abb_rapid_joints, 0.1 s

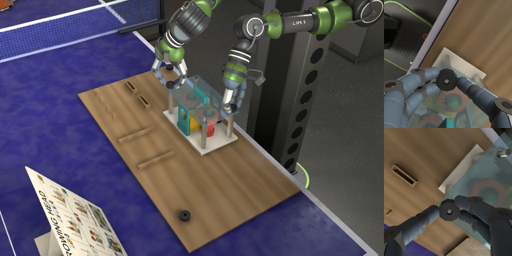R joints -44 1 95 -40 -93 -96, 413 1 145, 0 0 -100, -72 69 0, 22, tips 0 -20 144, 12 17 146, -12 21 146. L joints -17 -31 122 -31 -64 -128, 317 202 145, 0 0 -100, 88 47 0, 22, tips 0 20 145, 12 -20 146, -12 -18 146. Torso joints 759. Base. Camera 948 938 901, -42 -62 -66, -84 54 2
T_ROB_R: MoveAbsJ [-43.8,1.3,95.2,-39.9,-93.4,-96.1], vmax, fine, tool0;
T_ROB_R: g_MoveTo 21.6;
T_ROB_R: Set_thumb [0.0,-19.9,143.9];
T_ROB_R: Set_index [11.5,16.7,145.8];
T_ROB_R: Set_middle [-11.5,20.9,146.4];
T_ROB_L: MoveAbsJ [-16.8,-31.1,122.0,-30.7,-63.5,-127.9], vmax, fine, tool0;
T_ROB_L: g_MoveTo 21.8;
T_ROB_L: Set_thumb [0.0,19.8,144.5];
T_ROB_L: Set_index [11.5,-20.2,146.5];
T_ROB_L: Set_middle [-11.5,-17.9,146.5];
Set_torso [759.5];
Set_base [0.0,0.0,0.0];

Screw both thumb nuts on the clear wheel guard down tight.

T_ROB_R: MoveAbsJ [-44.0,1.0,95.5,-40.0,-92.3,-97.0], vmax, fine, tool0;
T_ROB_R: g_MoveTo 26.1;
T_ROB_R: Set_thumb [0.0,-22.9,143.9];
T_ROB_R: Set_index [11.5,19.7,145.8];
T_ROB_R: Set_middle [-11.5,22.0,146.3];
T_ROB_L: MoveAbsJ [-16.8,-31.0,122.1,-31.0,-64.5,-127.0], vmax, fine, tool0;
T_ROB_L: g_MoveTo 26.6;
T_ROB_L: Set_thumb [0.0,22.8,144.5];
T_ROB_L: Set_index [11.5,-23.2,146.5];
T_ROB_L: Set_middle [-11.5,-20.9,146.5];
Set_base [0.1,0.0,0.0];
